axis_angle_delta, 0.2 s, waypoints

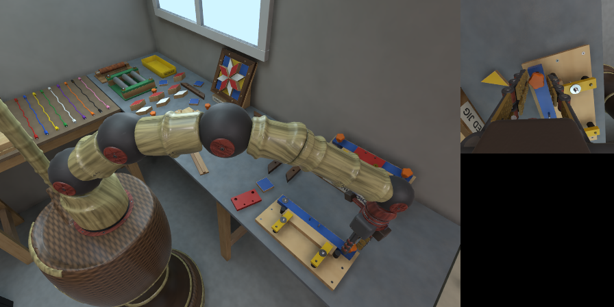R 498 -645 74, 1 -1 -100, -95 32 -1, 39. Base. Camera 3 -594 820, 51 48 -71, 68 -74 -1

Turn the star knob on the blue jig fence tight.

position: 0.0 -0.1 0.0; rotation: -0.01 0.01 1.00 51.7
base: 0.0 0.1 0.0
